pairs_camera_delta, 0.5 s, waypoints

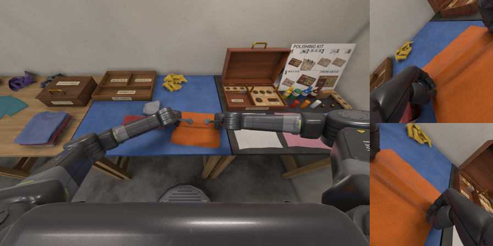R 183 23 727, 0 59 81, 0 -81 59, 0, tips 14 36 124, 17 50 125, 4 48 124, -12 47 121, -27 49 110. L -43 9 738, 0 58 81, -21 79 -57, 0, tips 17 -42 123, 21 -57 124, 5 -51 125, -13 -51 121, -28 -53 109. Base. Head 0 54. Camera 624, 0 -58 -82

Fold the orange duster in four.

R: position x=+0 y=-27 z=-30 rotation rx=+0.0 ry=+0.1 rz=+0.0 thumb thumb_x=+3 thumb_y=+19 thumb_z=-7 index index_x=+2 index_y=-13 index_z=-5 middle middle_x=+0 middle_y=-4 middle_z=-2 ring ring_x=+0 ring_y=+0 ring_z=+0 little little_x=+0 little_y=+0 little_z=+0 | L: position x=+0 y=-23 z=-33 rotation rx=+0.1 ry=+0.0 rz=+0.1 thumb thumb_x=+1 thumb_y=-15 thumb_z=-6 index index_x=+0 index_y=+5 index_z=-2 middle middle_x=+0 middle_y=+6 middle_z=-2 ring ring_x=+0 ring_y=+0 ring_z=+0 little little_x=+0 little_y=+1 little_z=+0 | base forward=+0 left=+0 turn_left=+0.0
